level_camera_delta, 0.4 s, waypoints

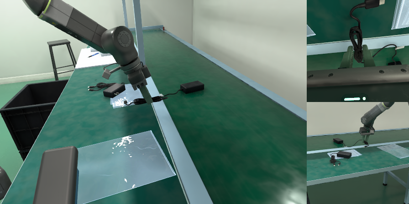R -39 322 651, 34 94 6, -15 0 99, 20. Camera 1133, -3 46 89, 100 7 0

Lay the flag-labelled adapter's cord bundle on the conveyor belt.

R570504513500500500488
